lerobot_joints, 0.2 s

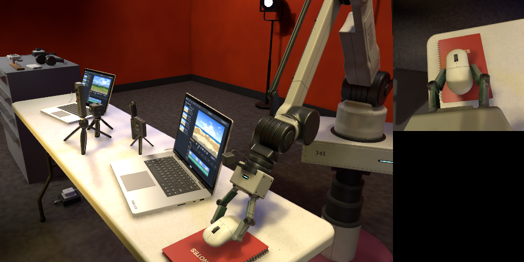R joints 24 41 146 -7 55 -169, 722 -336 63, 49 -32 -81, -55 -84 0, 60. Torso joints 234. Base. Camera 1364 -186 555, -88 -31 -35, -33 94 0
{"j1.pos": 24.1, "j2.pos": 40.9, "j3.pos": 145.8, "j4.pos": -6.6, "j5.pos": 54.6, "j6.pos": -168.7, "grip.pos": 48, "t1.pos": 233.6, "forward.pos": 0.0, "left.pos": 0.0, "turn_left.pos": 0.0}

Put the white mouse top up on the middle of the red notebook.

{"j1.pos": 24.8, "j2.pos": 43.1, "j3.pos": 145.7, "j4.pos": -6.8, "j5.pos": 54.3, "j6.pos": -168.8, "grip.pos": 42, "t1.pos": 233.6, "forward.pos": 0.0, "left.pos": 0.1, "turn_left.pos": 0.0}
